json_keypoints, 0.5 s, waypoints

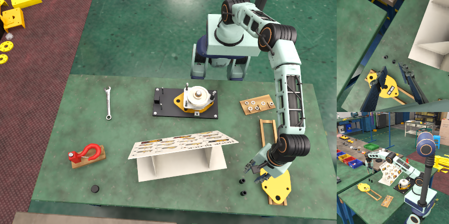R 724 68 173, 12 -11 -99, -68 -73 0, 42. Base. Camera 919 -236 1096, -44 -5 -90, -6 100 -2
{"arm": {"points": [709.6, 80.9, 291.7, 744.6, 90.3, 173.2, 702.6, 45.4, 173.3]}, "base": [0.0, 0.0, 0.000]}

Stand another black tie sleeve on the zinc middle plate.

{"arm": {"points": [706.3, 85.8, 153.3, 746.0, 89.3, 36.0, 701.7, 46.7, 35.9]}, "base": [0.0, -0.1, 0.000]}
